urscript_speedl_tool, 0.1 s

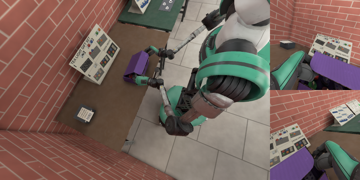R -48 851 656, -87 48 -14, -23 -13 96, 0, tips 20 38 124, 22 56 127, 4 51 124, -12 50 121, -28 49 109. L -116 847 479, -43 49 76, 90 31 31, 0, tips 14 -37 123, 21 -47 124, 4 -49 125, -13 -50 121, -27 -53 109. Base. Camera 1784, -13 92 37, 99 14 0

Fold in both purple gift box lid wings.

speedl(in_tool([0.000, 0.000, 0.000, 0.00, 0.00, 0.00]), a=5) # right
rq_move(255) # right
set_thumb([0.000, 0.000, 0.000]) # right
set_index([0.000, 0.000, 0.000]) # right
set_middle([0.000, 0.000, 0.000]) # right
set_ring([0.000, 0.000, 0.000]) # right
set_little([0.000, 0.000, 0.000]) # right
speedl(in_tool([-0.008, 0.000, -0.014, 0.00, 0.00, 0.00]), a=5) # left
rq_move(255) # left
set_thumb([0.000, 0.000, 0.000]) # left
set_index([0.000, 0.000, 0.000]) # left
set_middle([0.000, 0.000, 0.000]) # left
set_ring([0.000, 0.000, 0.000]) # left
set_little([0.000, 0.000, 0.000]) # left
set_base([0.000, 0.000, 0.00])
